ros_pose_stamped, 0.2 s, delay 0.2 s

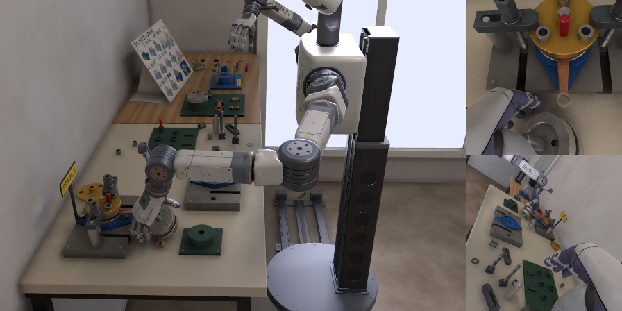R 316 -325 281, 10 29 -95, 33 89 30, 96, tips 15 -12 123, 21 106 124, 4 106 125, -13 107 122, -28 104 102. L 531 473 52, -27 -49 -83, -79 -38 49, 96, tips 15 13 123, 21 -110 122, 4 -110 124, -12 -111 120, -27 -97 106. Camera 279 1551 842, 4 -88 -48, -100 -4 -1
right_pose: {position: {x: 0.3157, y: -0.3245, z: 0.2806}, orientation: {x: 0.173, y: 0.973, z: 0.152, w: 0.026}}
right_gripper: {position: 0.0960}
right_thumb: {thumb_x: 0.0150, thumb_y: -0.0121, thumb_z: 0.1231}
right_index: {index_x: 0.0211, index_y: 0.1057, index_z: 0.1242}
right_middle: {middle_x: 0.0040, middle_y: 0.1063, middle_z: 0.1253}
right_ring: {ring_x: -0.0125, ring_y: 0.1067, ring_z: 0.1216}
right_little: {little_x: -0.0281, little_y: 0.1044, little_z: 0.1022}
left_pose: {position: {x: 0.5312, y: 0.4733, z: 0.0523}, orientation: {x: 0.830, y: -0.475, z: 0.003, w: 0.294}}
left_gripper: {position: 0.0960}
left_thumb: {thumb_x: 0.0146, thumb_y: 0.0131, thumb_z: 0.1226}
left_index: {index_x: 0.0211, index_y: -0.1101, index_z: 0.1223}
left_middle: {middle_x: 0.0039, middle_y: -0.1098, middle_z: 0.1236}
left_ring: {ring_x: -0.0125, ring_y: -0.1105, ring_z: 0.1199}
left_little: {little_x: -0.0275, little_y: -0.0968, little_z: 0.1062}

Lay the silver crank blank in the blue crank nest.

right_pose: {position: {x: 0.3156, y: -0.3244, z: 0.2807}, orientation: {x: 0.173, y: 0.973, z: 0.152, w: 0.026}}
right_thumb: {thumb_x: 0.0149, thumb_y: -0.0120, thumb_z: 0.1231}
left_pose: {position: {x: 0.5288, y: 0.4698, z: 0.0462}, orientation: {x: 0.832, y: -0.472, z: 0.005, w: 0.293}}
left_gripper: {position: 0.0938}
left_thumb: {thumb_x: 0.0147, thumb_y: 0.0052, thumb_z: 0.1245}
left_index: {index_x: 0.0211, index_y: -0.1022, index_z: 0.1252}
left_middle: {middle_x: 0.0040, middle_y: -0.1011, middle_z: 0.1259}
left_ring: {ring_x: -0.0124, ring_y: -0.1016, ring_z: 0.1212}
left_little: {little_x: -0.0279, little_y: -0.0887, little_z: 0.1088}
